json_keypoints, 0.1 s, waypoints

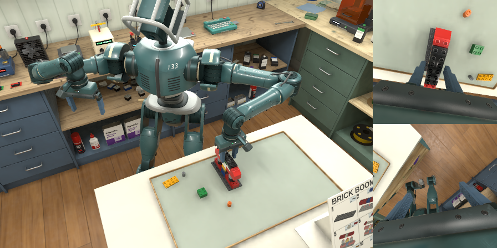R 345 -234 286, 0 0 -100, 0 -100 0, 110. L 352 328 120, 0 0 -100, 55 -84 0, 42. Base. Camera 1065 306 958, -71 -15 -68, -18 98 -2
{"right": {"points": [344.8, -233.8, 406.1, 344.9, -168.8, 286.1, 344.8, -298.8, 286.1]}, "left": {"points": [351.7, 327.4, 239.8, 369.3, 301.6, 119.9, 335.1, 353.8, 119.8]}, "base": [0.0, 0.0, 0.000]}

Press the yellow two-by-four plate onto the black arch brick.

{"right": {"points": [344.7, -233.9, 405.9, 344.8, -168.8, 285.9, 344.8, -298.8, 285.9]}, "left": {"points": [352.5, 325.9, 259.8, 369.7, 299.6, 139.9, 335.6, 351.9, 139.8]}, "base": [-0.2, 0.0, 0.000]}
